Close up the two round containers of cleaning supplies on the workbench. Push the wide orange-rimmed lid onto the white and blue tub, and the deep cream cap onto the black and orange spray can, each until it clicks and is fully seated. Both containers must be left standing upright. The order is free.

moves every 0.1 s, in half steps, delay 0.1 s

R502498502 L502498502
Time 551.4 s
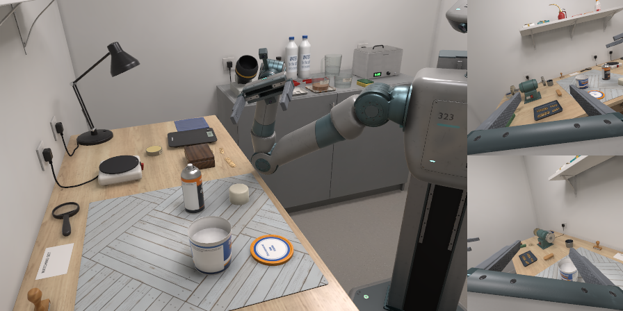C526 R513576468477517404409532527128e525648549 L612589368401512488489510599128e724651364

R489506494506502499500
R469520481517506495500
R452536467527510492500
R445550458535512489500
R450562453537514488500
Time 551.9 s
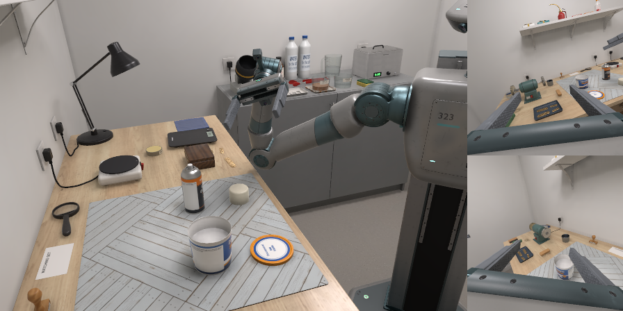C526 R506582463474532409412532536128e522641552 L612589368401513488489510599128e724651364

R460570450539514488500
R476578449539514488500
R490584451539514488500
R507586452539514488500
R517586455539514488500
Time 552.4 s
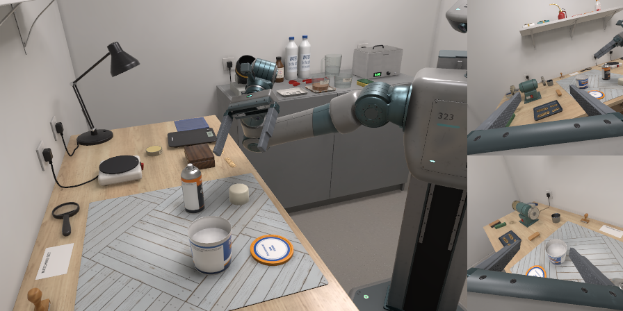C526 R500598453470557423419528552128e517629556 L611589368401513488489510599128e724651364

R528586459539514488500
R535586464538514486500
R542584469538514486500
R545584475539514488500
R547582479539512488500
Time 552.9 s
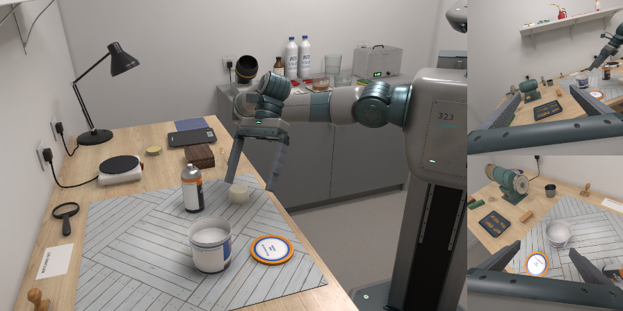C526 R507620443470581450429516569128e506595553 L611589368402513488489510599128e724651364

R550584480538512486500e472306423
R548584484538512486500e480320394
R548586486536512486500
R541580490529510489500
R529568493
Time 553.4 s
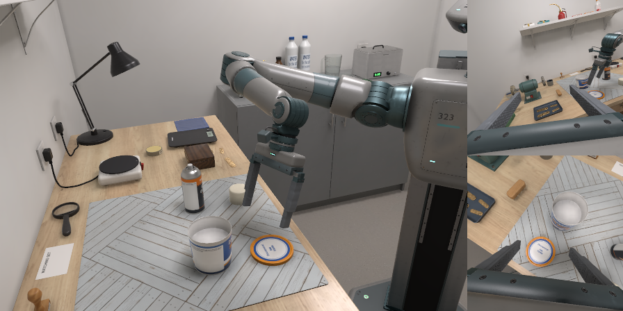C526 R516639439474594479437501578128e502558531 L612589367402513488489510599128e724651364

R518546497
hold
R504504501
hold
hold
